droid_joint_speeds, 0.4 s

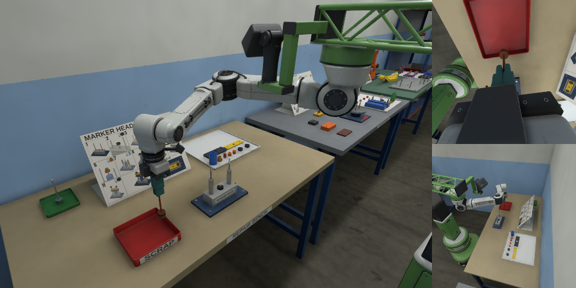R joints -25 90 -101 94 90 -80 22, 581 522 972, -1 -1 -100, 99 12 -1, 5. Torso joints 462. Base. Camera -75 765 1484, 72 -52 -45, -59 -81 0

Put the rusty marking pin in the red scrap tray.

[-0.28, -0.12, -0.08, -0.40, -0.04, 0.09, -0.10, 1.00, 0.000, 0.000, 0.000, 0.000]
